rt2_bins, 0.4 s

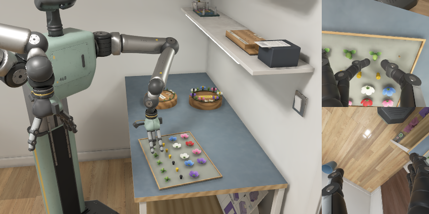R 420 -325 393, 0 0 -100, 0 100 0, 126, tips 0 -75 145, 23 74 147, 0 74 147, -23 74 147. L 373 251 55, 0 0 -100, -80 59 0, 20, tips 0 20 145, 23 -98 133, 0 -18 147, -23 -101 131. Base. Camera 1249 -820 944, -54 71 -45, 80 60 -1

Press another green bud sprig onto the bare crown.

0 128 128 128 128 128 128 0 128 128 128 128 128 128 128 128 128 128 128 128 129 127 111 128 128 126 213 128 128 128 128 128 128 128 128 128 128 128 128 128 128 128
